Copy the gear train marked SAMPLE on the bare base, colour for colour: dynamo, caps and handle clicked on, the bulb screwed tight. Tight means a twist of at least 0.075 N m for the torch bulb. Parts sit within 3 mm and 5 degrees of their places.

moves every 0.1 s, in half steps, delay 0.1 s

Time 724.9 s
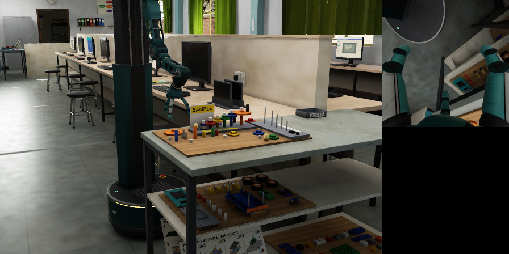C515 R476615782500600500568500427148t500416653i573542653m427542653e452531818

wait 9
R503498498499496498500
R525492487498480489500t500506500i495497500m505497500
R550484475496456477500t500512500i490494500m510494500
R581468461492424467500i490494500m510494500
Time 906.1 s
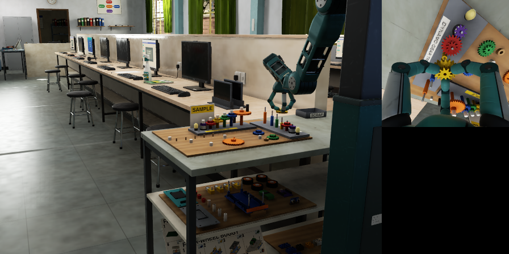C515 R605596694499600500408499460025t500479636i518510636m482510635e606552624

hold
hold
R500500500
hold
R500504500501498497500
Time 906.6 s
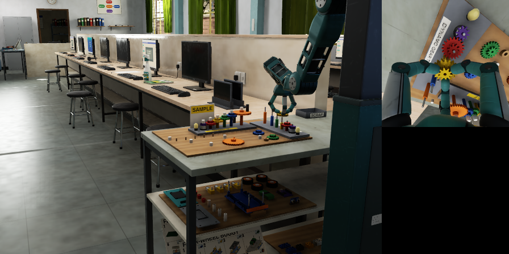C515 R605598694500600500408500460025t500479636i518510636m482510635e606552624

R499508498
R497512499501498497500
R498512501
R500512500
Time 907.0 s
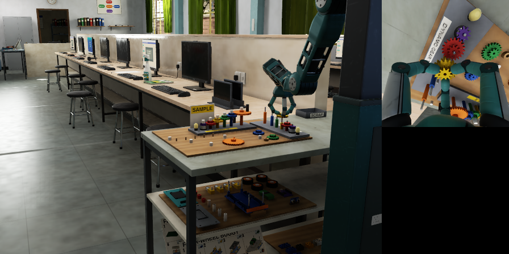C515 R605600694501600500409501459025t500479636i518510636m482510635e606552624

R500510500m503498499
R500510500
R500512500
R500512500m504498498
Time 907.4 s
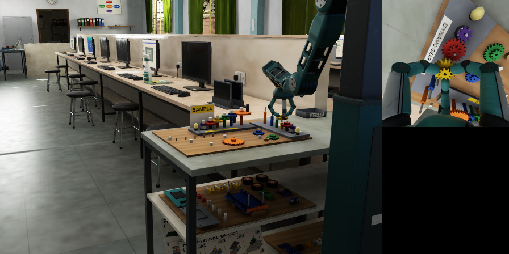C515 R605602694501600500409501459025t500479636i518510636m482511636e606553623

R500512500
R500512500
R500512500
R500512500
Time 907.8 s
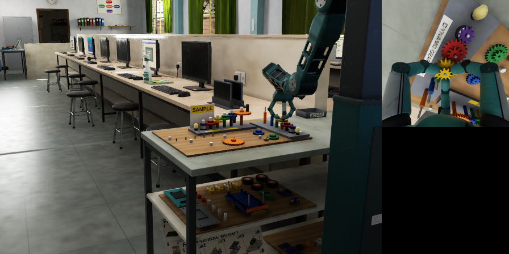C515 R605605694501600500409501459025t500479636i518510636m482511636e606553623

R500512500
R500510500
hold
Rt500502498m504497497
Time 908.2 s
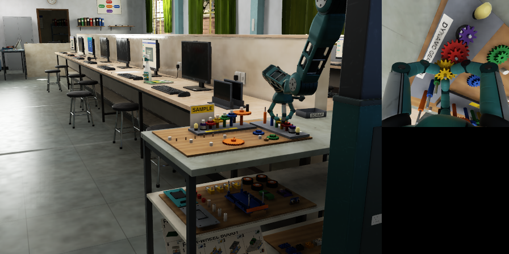C515 R605607694501600501409501459025t500479635i518510636m482510636e606553623

Ri495497497m505497497
Rt500503498i494496497m506496497
Rt500502499i496497498m504498498
Rt500501500i499499500m501499500
R500500500t500499500i501500500m499500500
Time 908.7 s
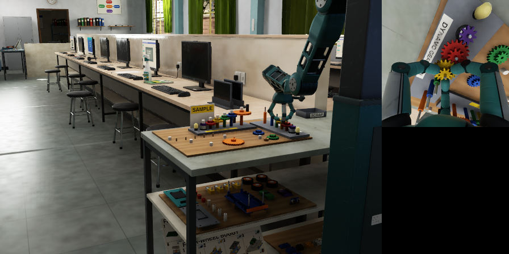C515 R605607694501600500409501459025t500479635i518510635m482510635e606553623

Rt500498500i502501500m499501500
Rt500497500i502501500m498501500
Rt500497500i502501500m498501500
R500494500t500497500i503501500m497502500
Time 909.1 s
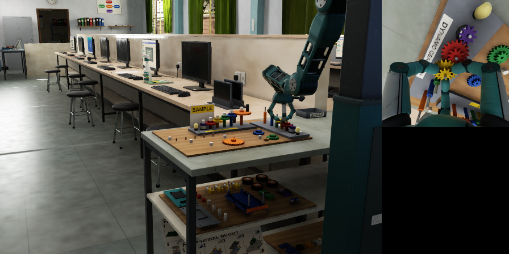C515 R605607694501600500409501459029t500477635i520511635m480511635e606553623

R499472498
R497454490500492500500i502501500
R481458465500468500500t500499501m499501501
R466478436498442501500i501501501
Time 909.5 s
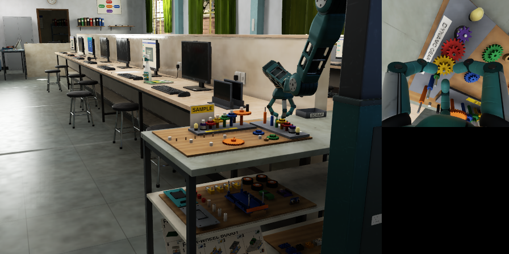C515 R604600691501600501413501451034t500475635i522513636m478513636e606554620

R454502416498422501500t500499501
R451520406498414501500
R450538404498414501500
R454548416499422503500
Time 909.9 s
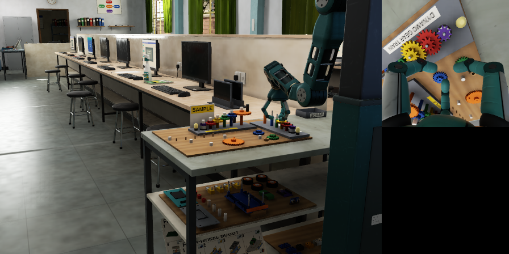C515 R594603673501600500454501411036t500474636i523513636m477513636e610561599

R467554441499444503500
R482550466499468503500
R492532486
R498512497501496502500
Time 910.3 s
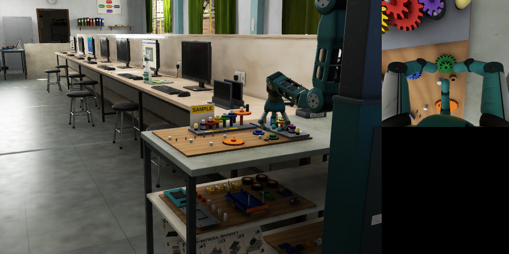C515 R589612664500600500481500402036t500474636i523513636m477513636e614563588

R500502500
R500500500500500500500
R500504500
R500520500
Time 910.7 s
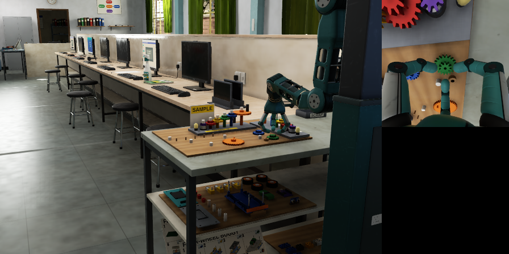C515 R589612664500600500481500402036t500474636i523513636m477513636e614563588

R500532500t500504500i497498500m503498500
R500528500t500505500i496498500m504498500
R500516500i496498500m504497500
R500508500t500503500i496497500m504497500
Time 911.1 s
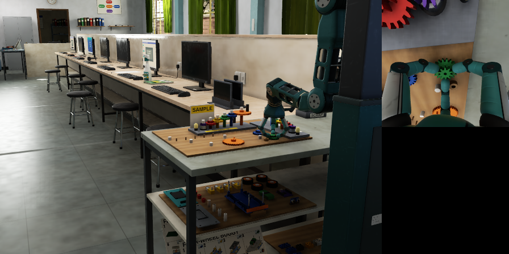C515 R589618664500600500481500402028t500478636i520511636m480511636e615563588

Rt500503500m499500500
Rt500498500i499500500m501500500
Rt500500499i497498498m503498498
Rt500502498i495497497m507496497
R501496502t500504498i493496496m508495496
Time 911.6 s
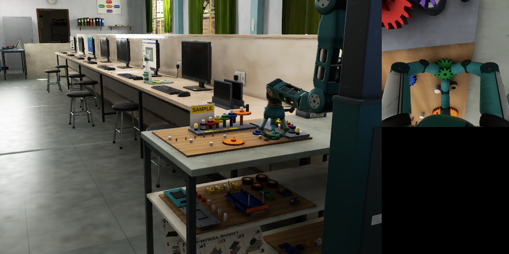C515 R589618664500600500481500402026t500479635i518510636m482511636e615563588

R501476506500504500500
R505456520500512500500
R513446546500530500500
R523442570500546500500
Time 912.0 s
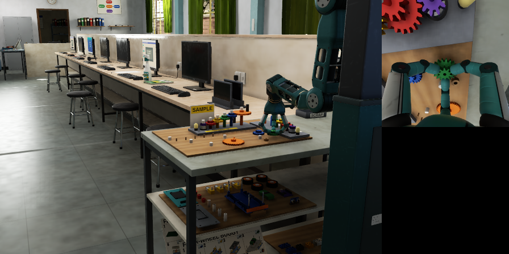C515 R590611669500600500472500404024t500479636i517510635m482510636e613562592

R528442586500556500500
R529442592499560498500
R530444594499562498500
R529446592500562500500
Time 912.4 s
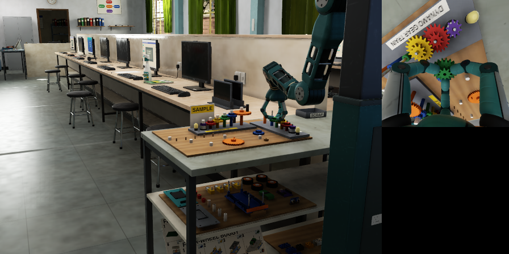C515 R596599687500600500435500424024t500479635i517510635m482510636e606557613

R527452589500560500500
R525468576500552500500
R515500549501532497500
R507524519501514497500
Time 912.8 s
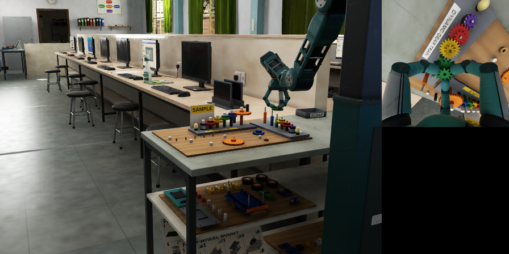C515 R601593702500600500412500452024t500479636i517510635m482510636e603548631

R502520503
R500506500
hold
hold
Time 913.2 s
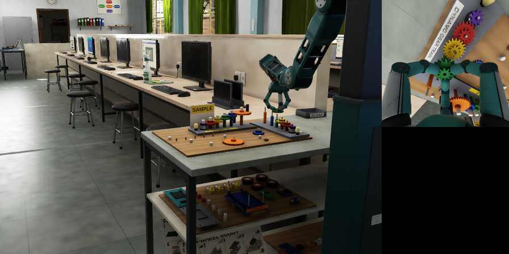C515 R601596703500600500412500453024t500479636i517510635m482510636e603547631

R500502500
R497506499501500502500
R496510498503502501500
R499512498
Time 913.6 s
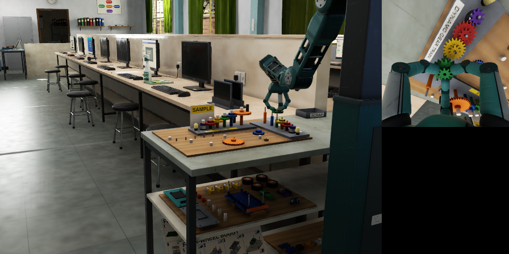C515 R601597703500600501411500453024t500479636i517510635m482510636e603548631

R500512500
R500512500
R500512500
R500514500
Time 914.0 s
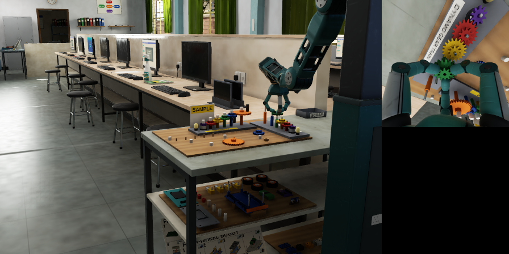C515 R601599702500600501411501454024t500479636i517510635m482510636e603548630

R500512500
R500512500
R500510500
R500512500
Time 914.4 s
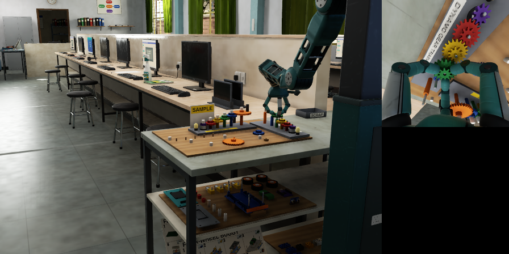C515 R601602703500600501411501454024t500479636i517510635m482510636e603548630

R500512500
R500512500
R500510500
R502508499
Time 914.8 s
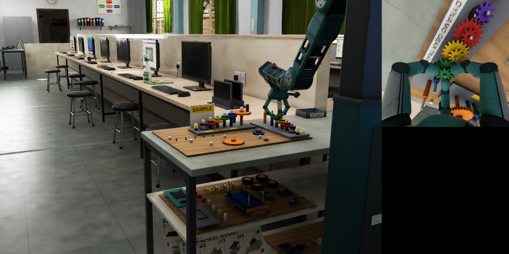C515 R601604703500600501411501454024t500479636i517510635m482510636e603548630

hold
Rt500503498i495496498m506496496
hold
Ri496497498m506496496
Rt500502499i498498498m503498498
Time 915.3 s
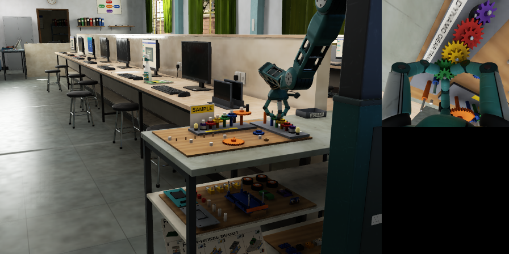C515 R601604702500600501411501454024t500479635i517510635m482510635e603548630

R500500500t500500501i500500499m500500501
Rt500499500i501500500m499500500
Rt500498500i501501500m499501500
Rt500497500i502501500m498501500
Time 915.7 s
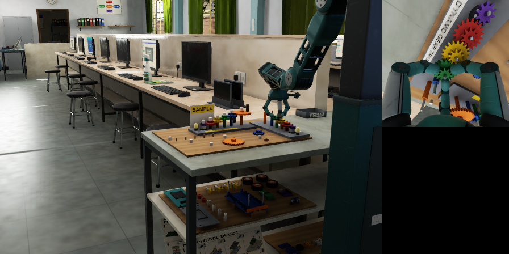C515 R601604702500600501411501454027t500478636i518511635m481511636e603548630

Rt500496500i503502500m497501500
R500486500
R500464500t500501500i501500500m499500500
R490456494500486500500t500499500i502501500m498501500
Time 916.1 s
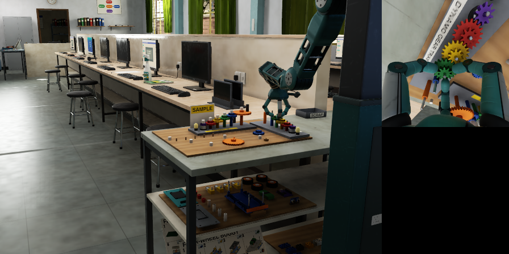C515 R601601702500600501411501454033t500475636i521512635m479512636e603548630

R475466482500466500500i502501501
R460486468500446500500t500498501
R447502462499430498500
R440518459499420498500
